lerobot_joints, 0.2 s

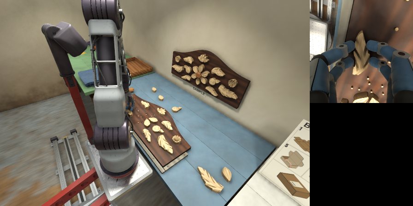R joints -58 18 137 0 25 40, 492 307 43, 0 -1 -100, 95 32 -1, 19, tips 19 -18 145, 18 17 145, -18 22 146, -18 -24 146. Torso joints 348. Base. Camera 203 -402 669, 47 64 -60, 81 -58 1
{"j1.pos": -58.3, "j2.pos": 18.1, "j3.pos": 137.3, "j4.pos": -0.3, "j5.pos": 25.2, "j6.pos": 39.9, "grip.pos": 15, "thumb_x.pos": 18.8, "thumb_y.pos": -18.0, "thumb_z.pos": 145.0, "index_x.pos": 18.4, "index_y.pos": 17.0, "index_z.pos": 145.0, "middle_x.pos": -18.4, "middle_y.pos": 22.4, "middle_z.pos": 146.3, "ring_x.pos": -18.4, "ring_y.pos": -23.6, "ring_z.pos": 146.4, "t1.pos": 348.3, "forward.pos": 0.0, "left.pos": 0.0, "turn_left.pos": 0.0}

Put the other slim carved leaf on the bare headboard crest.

{"j1.pos": -58.3, "j2.pos": 18.7, "j3.pos": 137.4, "j4.pos": -0.3, "j5.pos": 24.4, "j6.pos": 39.9, "grip.pos": 3, "thumb_x.pos": 18.8, "thumb_y.pos": -14.1, "thumb_z.pos": 143.6, "index_x.pos": 18.4, "index_y.pos": 10.7, "index_z.pos": 142.8, "middle_x.pos": -18.4, "middle_y.pos": 10.3, "middle_z.pos": 142.6, "ring_x.pos": -18.4, "ring_y.pos": -10.7, "ring_z.pos": 142.6, "t1.pos": 348.3, "forward.pos": 0.0, "left.pos": 0.3, "turn_left.pos": 0.0}
